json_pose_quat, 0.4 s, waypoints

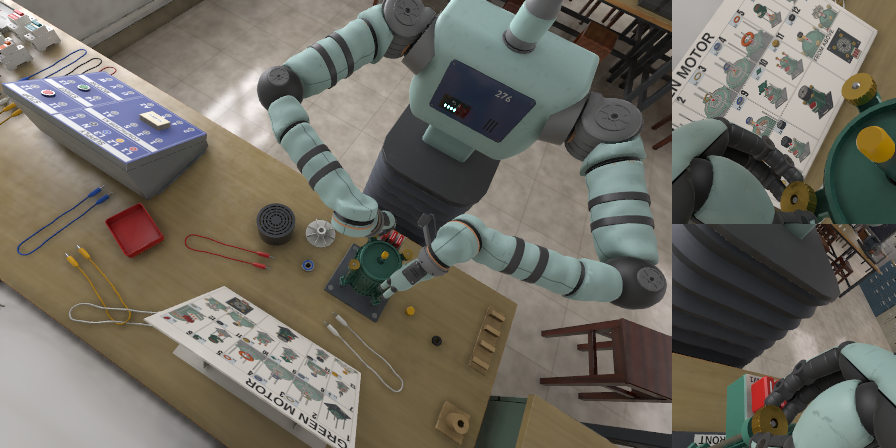R 370 -47 974, 0 0 -100, -79 61 0, 17, tips 14 24 104, 20 55 105, 5 54 104. L 466 50 975, 0 0 -100, -93 38 0, 17, tips 13 -24 104, 20 -54 105, 5 -54 105. Base. Camera 748 -48 1659, -45 -11 -89, -51 85 15
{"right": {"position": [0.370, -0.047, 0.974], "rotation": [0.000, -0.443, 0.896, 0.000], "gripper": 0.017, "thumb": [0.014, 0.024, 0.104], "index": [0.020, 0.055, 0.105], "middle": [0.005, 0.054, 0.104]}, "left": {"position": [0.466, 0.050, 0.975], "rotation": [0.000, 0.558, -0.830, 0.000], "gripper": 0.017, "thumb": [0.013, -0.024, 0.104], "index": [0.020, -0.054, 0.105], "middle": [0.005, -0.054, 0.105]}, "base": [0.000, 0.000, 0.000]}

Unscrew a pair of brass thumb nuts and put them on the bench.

{"right": {"position": [0.370, -0.046, 0.975], "rotation": [0.000, -0.214, 0.977, -0.003], "gripper": 0.021, "thumb": [0.014, 0.022, 0.104], "index": [0.020, 0.057, 0.105], "middle": [0.005, 0.056, 0.105]}, "left": {"position": [0.465, 0.050, 0.974], "rotation": [0.002, 0.337, -0.941, -0.006], "gripper": 0.021, "thumb": [0.012, -0.023, 0.104], "index": [0.020, -0.056, 0.105], "middle": [0.005, -0.055, 0.105]}}
